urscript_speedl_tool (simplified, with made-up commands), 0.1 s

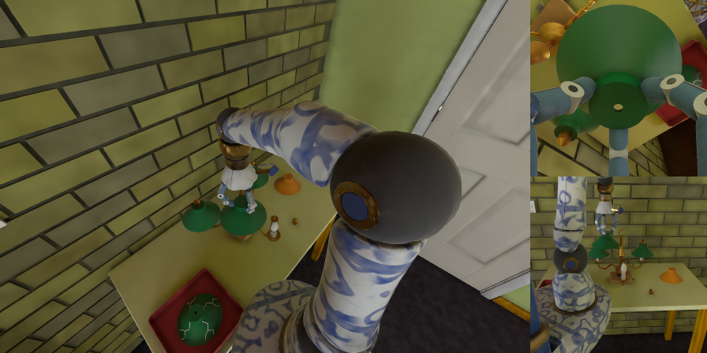R -67 475 384, -1 100 0, -39 -1 -92, 42, tips 0 -30 146, 25 15 145, -25 15 145. Base. Camera 813, 0 70 72, 100 0 0

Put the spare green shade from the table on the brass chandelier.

speedl(in_tool([0.162, -0.133, 0.062, 0.00, 0.00, 0.00]), a=5)
rq_move(206)
set_thumb([0.000, 0.000, 0.000])
set_index([0.000, 0.000, 0.000])
set_middle([0.000, 0.000, 0.000])
set_base([0.000, 0.000, 0.00])
